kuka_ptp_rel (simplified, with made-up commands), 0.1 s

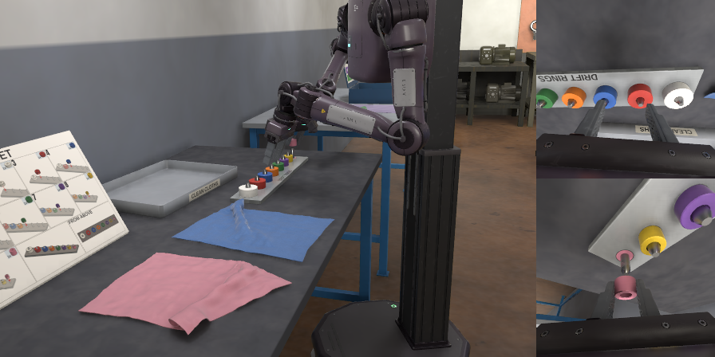R joints -22 70 -42 134 28 -91 108, 271 -348 876, 22 -53 -82, 93 38 0, 29. L joints -7 6 -33 118 -25 -88 26, 379 -10 900, 29 -18 -94, 53 85 0, 58. Torso joints 803. Base. Camera 517 1521 1280, -8 -96 -28, -100 9 -3

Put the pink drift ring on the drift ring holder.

R: PTP_REL {A1 0.29, A2 -0.26, A3 -0.23, A4 -0.36, A5 -0.25, A6 0.13, A7 0.13}
R: GRIP(0.4)
